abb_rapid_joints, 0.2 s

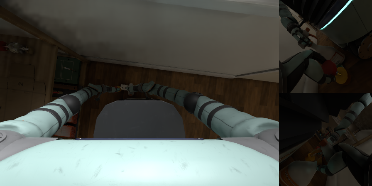R joints 42 9 -71 44 -48 20 40, 306 66 223, 6 27 -96, -2 96 27, 25, tips 14 19 104, 18 56 105, 4 58 105. L joints 37 20 -57 19 -47 51 6, 303 201 157, 7 -12 -99, -2 99 -12, 44, tips 13 -11 105, 17 -68 105, 3 -68 106. Torso joints 25. Base. Head 0 62. Camera 283 1 1038, -1 0 -100, 0 -100 0
T_ROB_R: MoveAbsJ [41.5,8.9,-71.4,44.5,-48.2,19.8,40.3], vmax, fine, tool0;
T_ROB_R: g_MoveTo 25.1;
T_ROB_R: Set_thumb [14.1,19.1,104.0];
T_ROB_R: Set_index [18.4,56.0,105.1];
T_ROB_R: Set_middle [3.7,57.6,105.1];
T_ROB_L: MoveAbsJ [36.7,19.9,-56.8,19.1,-47.4,50.9,6.0], vmax, fine, tool0;
T_ROB_L: g_MoveTo 43.8;
T_ROB_L: Set_thumb [12.6,-11.3,104.5];
T_ROB_L: Set_index [16.7,-67.8,105.4];
T_ROB_L: Set_middle [3.0,-67.7,105.5];
Set_torso [24.8];
Set_base [0.0,0.0,0.0];
Set_head [0.0,62.0];

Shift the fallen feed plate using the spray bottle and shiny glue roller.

T_ROB_R: MoveAbsJ [41.4,8.2,-69.8,42.9,-48.4,23.0,37.0], vmax, fine, tool0;
T_ROB_R: g_MoveTo 9.6;
T_ROB_R: Set_thumb [17.1,52.3,89.9];
T_ROB_R: Set_index [16.3,35.9,97.1];
T_ROB_R: Set_middle [4.1,44.2,99.2];
T_ROB_L: MoveAbsJ [36.4,20.6,-57.1,20.6,-47.0,50.8,6.2], vmax, fine, tool0;
T_ROB_L: g_MoveTo 28.6;
T_ROB_L: Set_thumb [15.6,-48.5,92.5];
T_ROB_L: Set_index [16.3,-43.9,99.6];
T_ROB_L: Set_middle [4.6,-53.4,102.1];
Set_base [-0.1,0.0,0.0];
